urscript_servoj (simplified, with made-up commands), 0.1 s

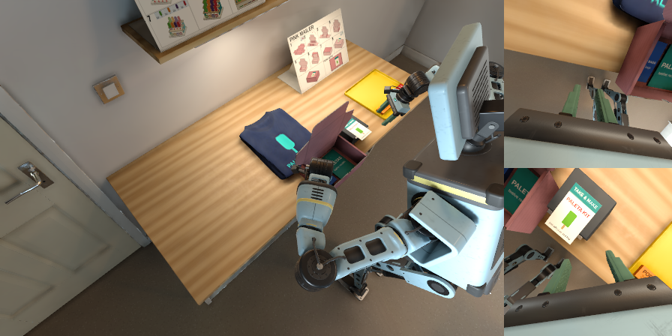R joints 114 67 -84 131 84 -76 11, 431 -238 134, 23 22 -95, 80 -60 5, 64. L joints 119 74 -88 132 95 -88 57, 375 304 133, -1 -8 -100, 0 -100 8, 28. Torso joints 393. Base. Camera 168 800 1090, 40 -36 -84, -67 -74 0
right: servoj([1.9820, 1.1713, -1.4593, 2.2901, 1.4665, -1.3180, 0.1982])
right: rq_move(106)
left: servoj([2.0848, 1.2962, -1.5444, 2.2958, 1.6629, -1.5382, 1.0025])
left: rq_move(190)
set_torso([0.393])
set_base([0.000, 0.000, 0.0000])

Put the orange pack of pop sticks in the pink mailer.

right: servoj([1.9619, 1.2831, -1.4306, 2.1335, 1.5959, -1.3395, -0.2595])
left: servoj([2.0849, 1.2953, -1.5446, 2.2950, 1.6627, -1.5392, 1.0028])
